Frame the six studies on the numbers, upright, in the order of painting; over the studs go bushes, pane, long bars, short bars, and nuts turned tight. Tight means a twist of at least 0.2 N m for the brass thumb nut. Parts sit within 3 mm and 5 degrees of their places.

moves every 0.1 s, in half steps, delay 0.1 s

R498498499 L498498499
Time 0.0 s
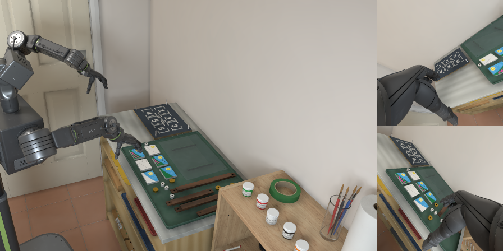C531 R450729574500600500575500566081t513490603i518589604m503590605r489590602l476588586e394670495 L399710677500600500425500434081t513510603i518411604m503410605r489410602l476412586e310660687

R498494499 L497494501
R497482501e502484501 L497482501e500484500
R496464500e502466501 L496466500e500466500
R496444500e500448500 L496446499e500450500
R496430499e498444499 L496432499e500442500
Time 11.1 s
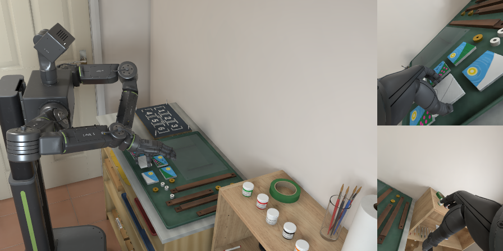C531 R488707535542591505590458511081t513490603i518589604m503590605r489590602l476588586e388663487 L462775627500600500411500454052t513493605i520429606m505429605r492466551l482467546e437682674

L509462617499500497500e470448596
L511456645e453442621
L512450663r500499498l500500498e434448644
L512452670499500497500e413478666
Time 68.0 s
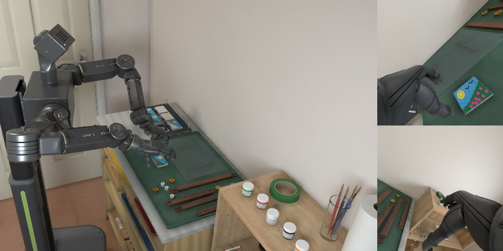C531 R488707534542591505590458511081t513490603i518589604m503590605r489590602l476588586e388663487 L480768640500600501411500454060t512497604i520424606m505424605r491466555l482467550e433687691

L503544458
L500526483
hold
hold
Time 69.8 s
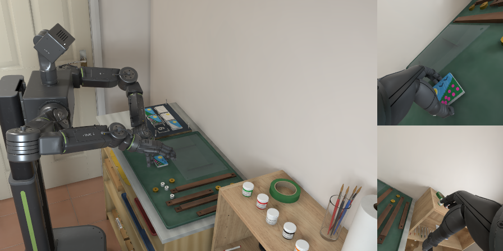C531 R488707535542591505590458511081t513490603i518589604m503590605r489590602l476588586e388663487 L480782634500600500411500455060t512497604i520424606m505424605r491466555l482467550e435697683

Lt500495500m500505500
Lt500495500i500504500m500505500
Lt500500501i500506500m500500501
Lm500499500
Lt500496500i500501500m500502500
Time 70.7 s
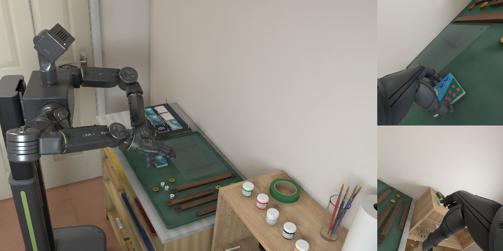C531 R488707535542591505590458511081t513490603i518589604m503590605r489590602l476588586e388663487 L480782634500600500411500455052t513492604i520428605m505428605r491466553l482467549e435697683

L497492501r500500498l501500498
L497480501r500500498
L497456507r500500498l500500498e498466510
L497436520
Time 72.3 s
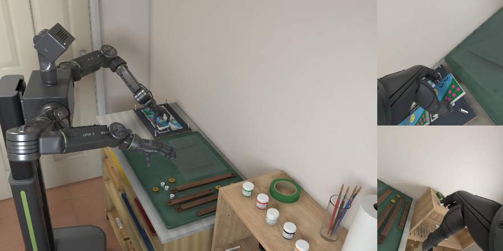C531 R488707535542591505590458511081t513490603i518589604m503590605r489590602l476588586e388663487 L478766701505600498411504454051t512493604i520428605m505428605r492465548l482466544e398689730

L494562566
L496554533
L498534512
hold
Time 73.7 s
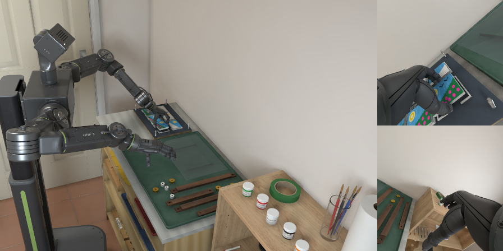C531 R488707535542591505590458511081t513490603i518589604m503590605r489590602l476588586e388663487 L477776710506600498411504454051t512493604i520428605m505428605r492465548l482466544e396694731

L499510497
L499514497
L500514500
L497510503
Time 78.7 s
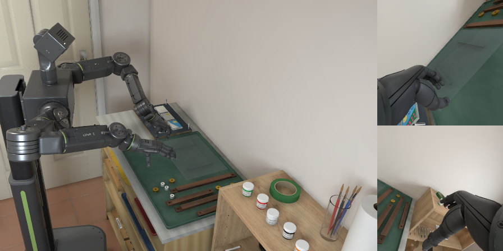C531 R488707535542591505590458511081t513490603i518589604m503590605r489590602l476588586e388663487 L482764650499600500404499471025t513478604i520441605m505441605r492466555l482467549e426689704

L511498326498514499500
L510498328499516497500
L510498330499516497500e543524366
L510498330499516497500e534524357
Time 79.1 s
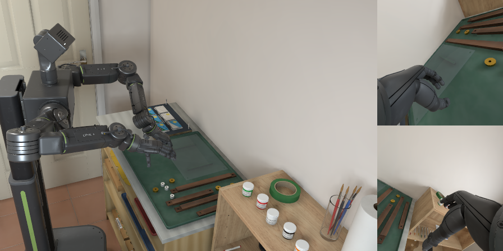C531 R488707535542591505590458511081t513490603i518589604m503590605r489590602l476588586e388663487 L485764623499600500402500478028t513481604i520440605m505440605r492466556l482467550e435692684

L511502331498514499500e520546364
L509518343500514500500e505580369
L507540365498512499500e490606387
L504550405e481600416
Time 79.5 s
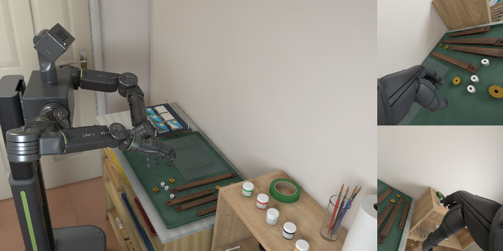C531 R488707534542591505590458511081t513490603i518589604m503590605r489590602l476588586e388663487 L487767597499600500401499486028t513481604i520440605m505440605r492466556l482467550e437702663

L502550445499504497500e478582445
L500536477e484556470
hold
hold
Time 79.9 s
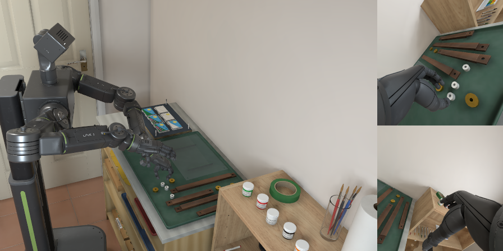C531 R488707535542591505590458511081t513490603i518589604m503590605r489590602l476588586e388663487 L487773590499600500401499488028t513481604i520440605m505440605r492466556l482467550e435712656

hold
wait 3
L497498503
L496498505
hold
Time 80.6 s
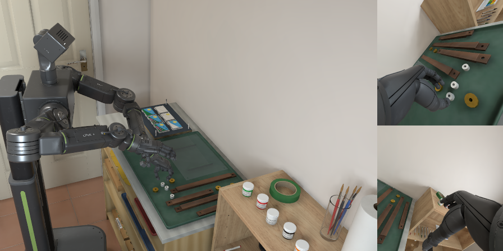C531 R488707535542591505590458511081t513490603i518589604m503590605r489590602l476588586e388663487 L487774590500600500401500488028t513481604i520440605m505440605r492466556l482467550e435713656

hold
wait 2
L499506504
L499516504e493520495
L499530504e488536493
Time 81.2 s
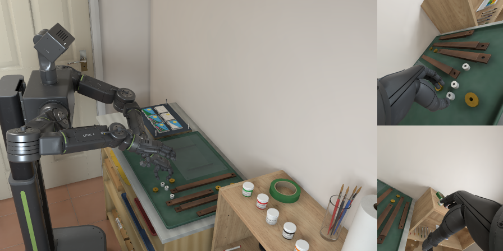C531 R488707535542591505590458511081t513490603i518589604m503590605r489590602l476588586e388663487 L487774590500600500401500488028t513481604i520440605m505440605r492466556l482467550e435713657

L499538502e482548491
L497538501e482546491
L497534501e484538492
Le488526493
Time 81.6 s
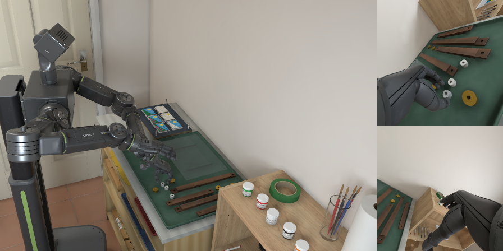C531 R488707535542591505590458511081t513490603i518589604m503590605r489590602l476588586e388663487 L487779590500600500401500488028t513481604i520440605m505440605r492466556l482467550e433719656

hold
hold
hold
hold
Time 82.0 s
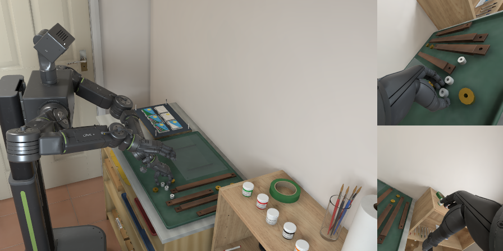C531 R488707535542591505590458511081t513490603i518589604m503590605r489590602l476588586e388663487 L487782590500600500401500488028t513481604i520440605m505440605r492466556l482467550e431722655

Lt500498500i500502500m500502500
Lt500496500i500504500m500505500
Li500504500
Lt500497500i500504500m500505500
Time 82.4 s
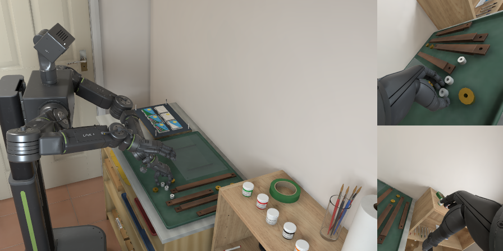C531 R488707535542591505590458511081t513490603i518589604m503590605r489590602l476588586e388663487 L487782590500600500401500488023t513479604i520443605m505443605r492466556l482467550e431722655

Lt500497500i500505500m500505500
Lt500497500m500505500
Lt500497500i500505500m500505500
Lt500497500i500505500m500505500
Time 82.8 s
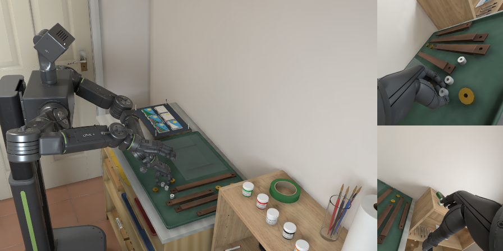C531 R488707535542591505590458511081t513490603i518589604m503590605r489590602l476588586e388663487 L487782590500600500401500488015t513475604i520448605m505449605r492466556l482467550e431722655

Lt500501500i500505500m500501500
Lt500498499i500501499m500501499
Lt500493498i499502499m500502498r500500499l500500499
Lt501487497i499503499m500505498r500500497l501500498
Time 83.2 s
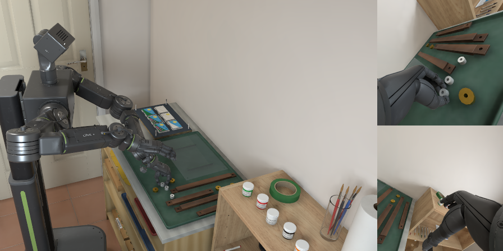C531 R488707535542591505590458511081t513490603i518589604m503590605r489590602l476588586e388663487 L487782590500600500401500488013t513476604i520450605m505450605r492466556l482467550e431722655

Lt501491498i499503499m500503499
L497492501m500504499l501500498
L497482503i499505498r500500498l500500498
L499460508r500500498l500500498
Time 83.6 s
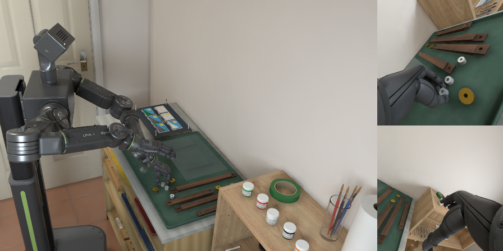C531 R488707535542591505590458511081t513490603i518589604m503590605r489590602l476588586e388663487 L487781590500600500401500488011t513474604i520449605m506451605r492466553l483467548e431722656

L502444518r500500498l500500498
L509450549500496500500t500492498m499504498r500500498l500500498
L517466584500494500500r500500498e512474569
L527486624500490500500t500491498m499505498r500500498l500499498e510466596
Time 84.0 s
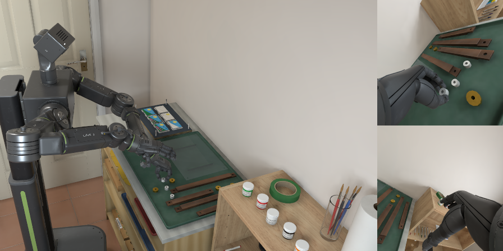C531 R488707535542591505590458511081t513490603i518589604m503590605r489590602l476588586e388663487 L488774594500600500401500487011t513474604i520450605m505451605r492466550l482467545e433719662

L534494652500488500500r500499498e505464611
L536498668499486502500t501490497e494470616
L538498675499484502500l500499499e482480615
L539498678500484500500t501489497i499505498r500499499e472484611
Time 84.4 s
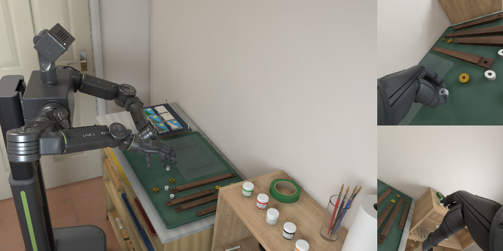C531 R488707535542591505590458511081t513490603i518589604m503590605r489590602l476588586e388663487 L494773617500600500402500481011t513474604i520450605m505451605r492466548l482466544e432714680

L537498677500484500500t500490497i499506498e469486602
L539492678502486501500e466482594
L540484676502486501500r499499499e465480585
L540472676502486501500
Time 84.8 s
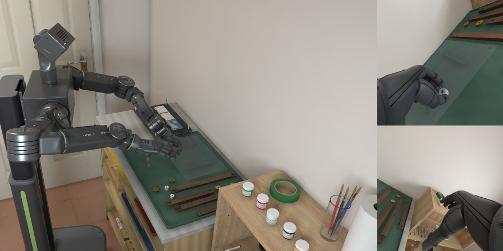C531 R488707535542591505590458511081t513490603i518589604m503590605r489590602l476588586e388663487 L500773645500600500404499473010t513474604i520450605m505451605r492465547l482465543e427711696

L540462676501484498500
L537456677501484498500
L537456677501484498500
L539466678500486500500
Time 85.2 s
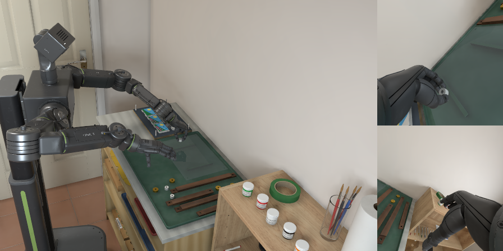C531 R488707535542591505590458511081t513490603i518589604m503590605r489590602l476588586e388663487 L506768672500600500406500465010t513474604i520450605m505451605r491464547l482465543e421707707

L538480675500486500500
L537494666500486500500
L532504651501486498500
L523518614
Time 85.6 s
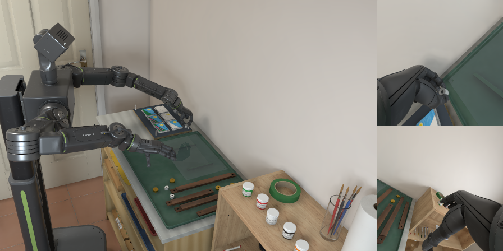C531 R488707535542591505590458511081t513490603i518589604m503590605r489590602l476588586e388663487 L513764700499600499409499458010t513474604i520450605m505451605r491464547l482465543e419706710

L514526576503494499500
L506524539503496499500
hold
hold
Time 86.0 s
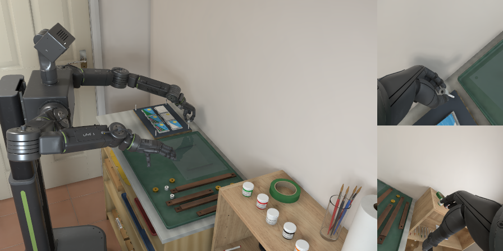C531 R488707535542591505590458511081t513490603i518589604m503590605r489590602l476588586e388663487 L515768712499600500411499454010t513474604i520450605m505451605r491464547l482465543e420708708

hold
hold
hold
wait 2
L497500497t499490497
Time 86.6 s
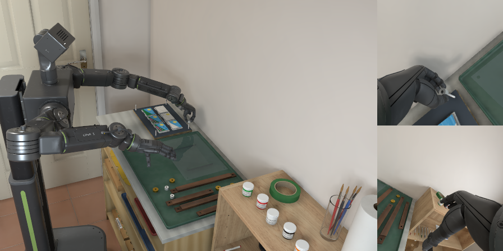C531 R488707535542591505590458511081t513490603i518589604m503590605r489590602l476588586e388663487 L515768712500600500411500454010t513474604i520450605m505451605r491464547l482465543e421708708

hold
hold
hold
hold
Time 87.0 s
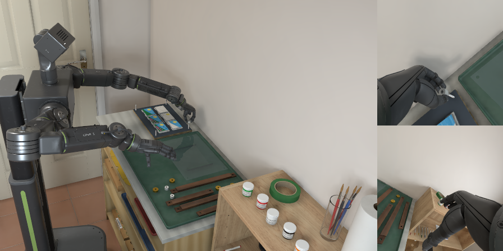C531 R488707535542591505590458511081t513490603i518589604m503590605r489590602l476588586e388663487 L515769712500600500411500454010t512473604i520450605m505451605r491464547l482465543e421708708

L497502501
L499504502
L499510502
L499512502
L497510503
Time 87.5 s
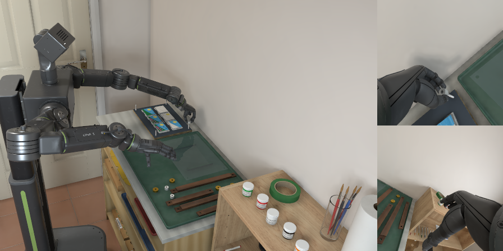C531 R488707535542591505590458511081t513490603i518589604m503590605r489590602l476588586e388663487 L516770712500600500411500454010t512473604i520450605m505451605r491464547l482465543e421709707

hold
hold
hold
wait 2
L498516499e506502490
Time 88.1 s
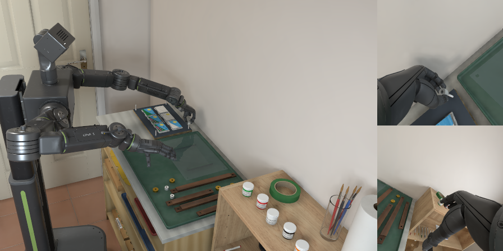C531 R488707535542591505590458511081t513490603i518589604m503590605r489590602l476588586e388663487 L516771712500600500411500454010t512473604i520450605m505451605r491464547l482465543e421710707

L498532499
L498544499
L497546501
L496536500
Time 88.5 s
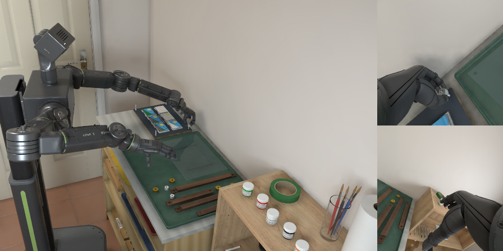C531 R488707535542591505590458511081t513490603i518589604m503590605r489590602l476588586e388663487 L516776712500600500411500454010t512473604i520450605m505451605r491464547l482465543e422712704

L496522500
hold
hold
hold
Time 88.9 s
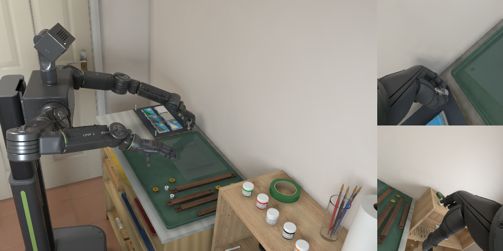C531 R488707535542591505590458511081t513490603i518589604m503590605r489590602l476588586e388663487 L516779712500600500411500454010t512473604i520450605m505451605r491464547l482465543e422713703

L497500501
hold
Lt500495499i499503500m500503499
Lt500499500i500500501m500501500
Lt500501500i500499500m500499500
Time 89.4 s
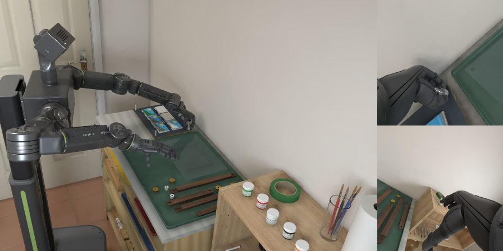C531 R488707535542591505590458511081t513490603i518589604m503590605r489590602l476588586e388663487 L516779712500600500411500454011t512474604i520450606m505451605r491464547l482465543e423713703

Lt500501500i500498499m500498500
Lt500502500i500498499m500497500
Lt500502500i500497500m500497500
Lt500507500i500493500m500491500r500500502l500500501
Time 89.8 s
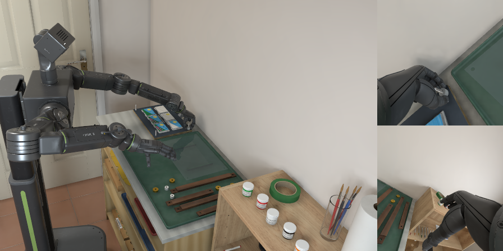C531 R488707535542591505590458511081t513490603i518589604m503590605r489590602l476588586e388663487 L516780712500600500411500454015t512476604i520448605m505449605r491464547l482465543e423713703

Lt500508500r500501503l500502505
Lt501505500i500495500r500502506
Lt501501500l500501502
L496494500t500498500r500500503l501500501
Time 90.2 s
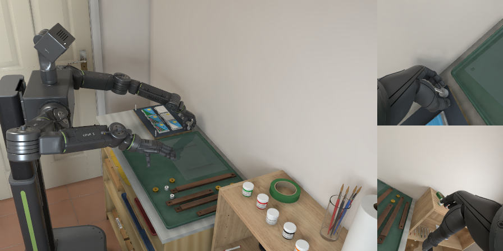C531 R488707535542591505590458511081t513490603i518589604m503590605r489590602l476588586e388663487 L516780712500600500411500454029t512483604i520441605m505440605r491466551l481467547e422713703

L496484500r500500502l501500501
L496462500t500499500m501500500l501501502
L497434501r500500502l500500501
L489410502499502497500l500500501
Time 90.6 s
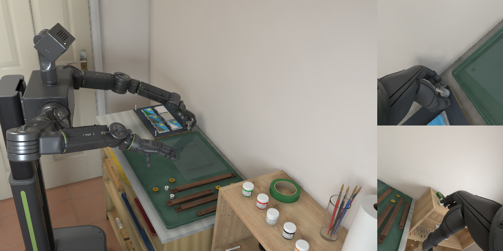C531 R488707535542591505590458511081t513490603i518589604m503590605r489590602l476588586e388663487 L516777712500600501411500454028t512481604i520441605m505440605r491466554l482468549e422711705

L472400506501502496500l500500501
L443396510504504491500e436448589
L412394518506506485500
L384392522507508481500
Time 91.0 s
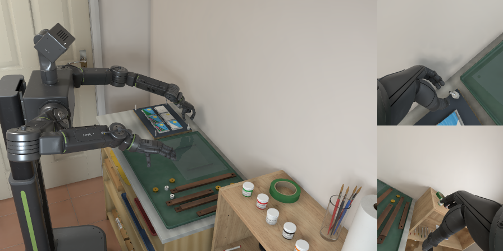C531 R488707535542591505590458511081t513490603i518589604m503590605r489590602l476588586e388663487 L511761713503600502411503455028t513481604i520441605m506440605r491466555l482468550e413703718

L368388526508510479500
L360388525508512479500
L360384525508512479500
L358386525508512479500
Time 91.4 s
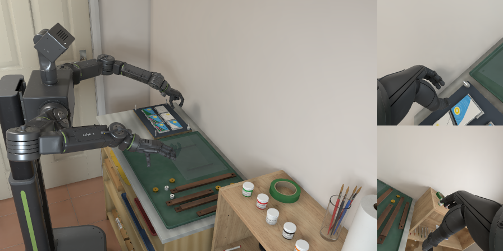C531 R488707535542591505590458511081t513490603i518589604m503590605r489590602l476588586e388663487 L492744717515599506410516460028t513481604i520441605m506440605r491466555l482468550e390697733

L360386525509510478500
L359386527509510478500
L359386527509510478500
L362390524508512479500
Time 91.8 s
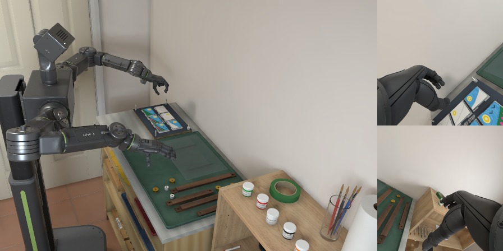C531 R488707535542591505590458511081t513490603i518589604m503590605r489590602l476588586e388663487 L474728721526596510410528466028t513481604i520441605m506440605r491466555l482468550e371693738

L371396523507512481500
L392414519505510482500
L424438514502506488500e404496482
L454464508
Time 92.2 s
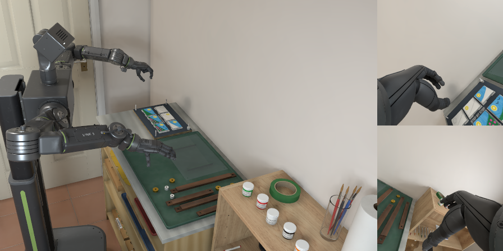C531 R488707535542591505590458511081t513490603i518589604m503590605r489590602l476588586e388663487 L454712725537592512412539472028t513481604i520441605m506440605r491466555l482468550e345688737

L480482503501502496500
hold
hold
L497498501500500500500
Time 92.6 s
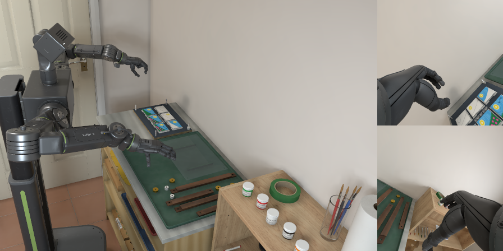C531 R488707535542591505590458511081t513490603i518589604m503590605r489590602l476588586e388663487 L448707725540591512413542474028t513481604i520441605m506440605r491466555l482468550e338688736

hold
hold
B500501501
B501508507
B502521518
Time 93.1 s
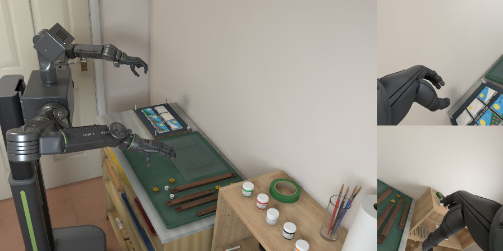C531 R488707536542591505590458511081t513490603i518589604m503590605r489590602l476588586e389663488 L447707726540591513413542474028t513481604i520441605m506440605r491466555l482468550e337688736

B502536532
B503548543
B503556550
B503559552
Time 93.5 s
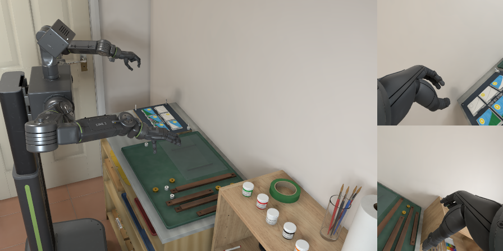C531 R492707570541591510588458521081t513490603i518589604m503590605r489590602l476588586e399663510 L431707755538591517417542464028t513481604i520441605m506440605r491466555l482468550e320688751

B503557550
B503550544
B502539535
B501526523
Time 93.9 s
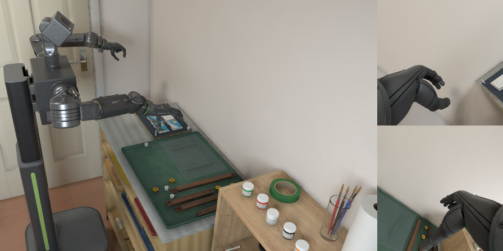C531 R492707609539591514585458532081t513490603i518589604m503590605r489590602l476588586e407663537 L407708785536591521422542454028t513481604i520441605m506440605r491466555l482468550e298688766

hold
hold
hold
hold
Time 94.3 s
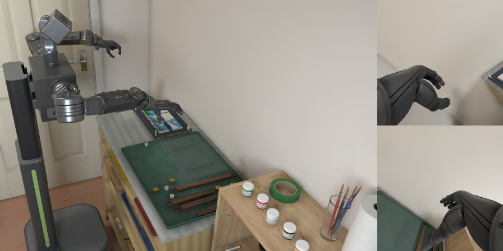C531 R492707612539591516584458534081t513490603i518589604m503590605r489590602l476588586e408663541 L404707786536591522423542453028t513481604i520441605m506440605r491466555l482468550e296688768

hold
hold
hold
hold
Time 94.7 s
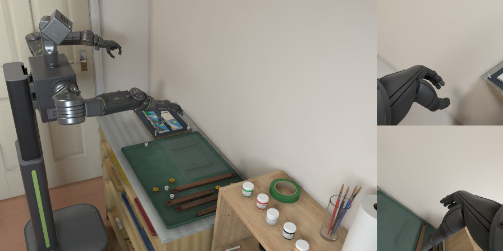C531 R492707613539591515584458534081t513490603i518589604m503590605r489590602l476588586e408663541 L404707787536591522423542452028t513481604i520441605m506440605r491466555l482468550e296688768

hold
hold
hold
hold
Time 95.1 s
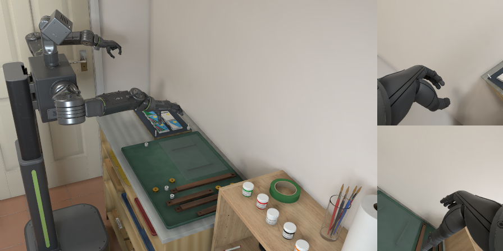C531 R492707613539591516584458534081t513490603i518589604m503590605r489590602l476588586e408663541 L404707787536591522423542452028t513481604i520441605m506440605r491466555l482468550e296688768

L500502494
L507508481499502502500
L527520457498504506500
L548534435495506507500
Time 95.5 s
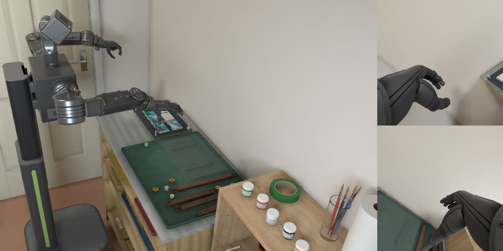C531 R492707613539591516584458534081t513490603i518589604m503590605r489590602l476588586e408663541 L406708785535591522422541453028t513481604i520441605m506440605r491466555l482468550e297688769

L575548415494506510500
L593556403494508510500
L601562387493508512500
L601564372493508512500
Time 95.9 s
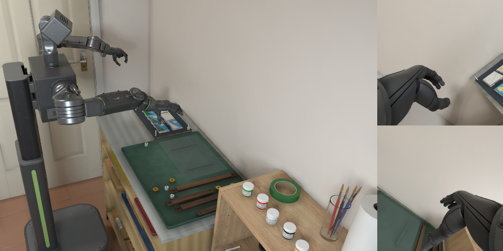C531 R492707613539591515584458534081t513490603i518589604m503590605r489590602l476588586e408663541 L417715773531593518419536454028t513481604i520441605m506440605r491466555l482468550e308689774

L592562355493508512500e676520527
L582562343493510512500
L566562333493510512500e680514494
L553562328492510514500e682488478
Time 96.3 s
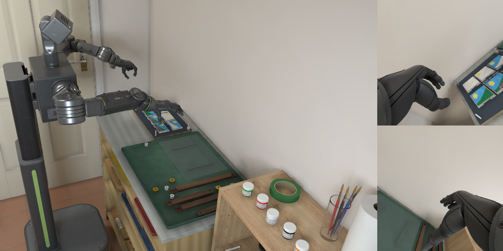C531 R492707613539591515584458534081t513490603i518589604m503590605r489590602l476588586e408663541 L433727747524596512414527457028t513481604i520441605m506440605r491466555l482468550e342693780

L538562328492510514500e678446459
L527562335492510514500e676420439
L525562345494510515500e668424421
L533562352494510515500e659438405
